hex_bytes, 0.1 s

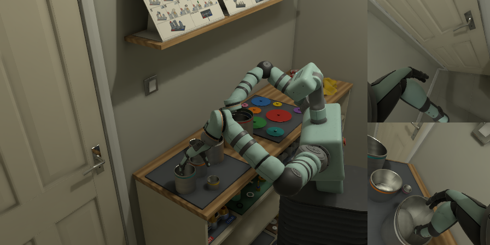R 89 1007 1600, 0 100 0, -94 0 33, 52, tips 13 7 104, 20 72 105, 5 72 105. L -9 803 1056, 0 100 0, 95 0 31, 81, tips 13 10 103, 18 -89 104, 3 -90 105. Base. Camera 1168, -3 50 86, 100 6 0

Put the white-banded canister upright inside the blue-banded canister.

7FA80081D8008008005BF800800800800800800800800800800800800800800800000800800800800800800800800800800800800
